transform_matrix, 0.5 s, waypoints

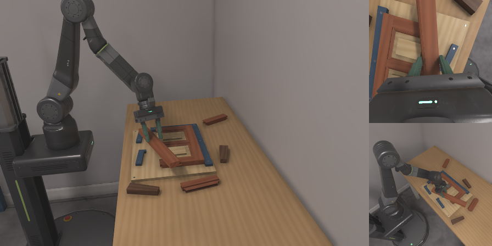R 473 -196 96, 13 -35 -93, -94 -34 0, 44. Base. Camera 465 -1267 655, 11 90 -43, 99 -14 -3
matrix: 0.317 -0.940 0.126 0.473 -0.873 -0.341 -0.349 -0.196 0.371 0.001 -0.929 0.096; gripper: 0.044
base: 0.000 0.000 0.000

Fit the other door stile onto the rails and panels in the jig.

matrix: 0.029 -0.999 0.016 0.459 -0.927 -0.033 -0.373 -0.106 0.374 -0.004 -0.928 0.086; gripper: 0.030
